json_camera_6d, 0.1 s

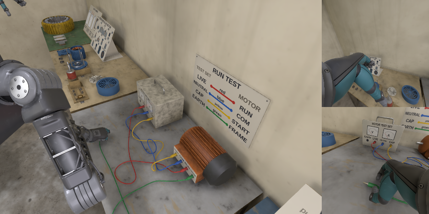R -331 166 1085, -18 45 88, 89 -30 34, 12, tips 17 28 106, 17 66 108, 6 43 74, -10 40 66. L -751 -515 1033, 51 61 61, -24 78 -58, 96, tips 15 12 123, 21 -106 124, 4 -106 125, -13 -107 122. Base. Camera 840, 0 -76 -65
{"right": {"position": [-0.331, 0.166, 1.085], "rotation": [-0.417, -0.842, 0.343, 0.891, -0.303, 0.338], "gripper": 0.012, "thumb": [0.017, 0.028, 0.106], "index": [0.017, 0.066, 0.108], "middle": [0.006, 0.043, 0.074], "ring": [-0.010, 0.040, 0.066]}, "left": {"position": [-0.751, -0.515, 1.033], "rotation": [0.828, -0.146, -0.542, -0.241, 0.780, -0.578], "gripper": 0.096, "thumb": [0.015, 0.012, 0.123], "index": [0.021, -0.106, 0.124], "middle": [0.004, -0.106, 0.125], "ring": [-0.013, -0.107, 0.122]}, "base": [0.000, 0.000, 0.000]}

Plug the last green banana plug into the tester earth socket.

{"right": {"position": [-0.330, 0.175, 1.092], "rotation": [-0.415, -0.843, 0.343, 0.892, -0.302, 0.337], "gripper": 0.013, "thumb": [0.017, 0.028, 0.106], "index": [0.017, 0.066, 0.107], "middle": [0.006, 0.043, 0.074], "ring": [-0.010, 0.040, 0.066]}, "left": {"position": [-0.751, -0.515, 1.033], "rotation": [0.827, -0.146, -0.542, -0.241, 0.779, -0.578], "gripper": 0.096, "thumb": [0.015, 0.012, 0.123], "index": [0.021, -0.106, 0.124], "middle": [0.004, -0.106, 0.125], "ring": [-0.013, -0.107, 0.122]}, "base": [0.000, 0.000, 0.000]}
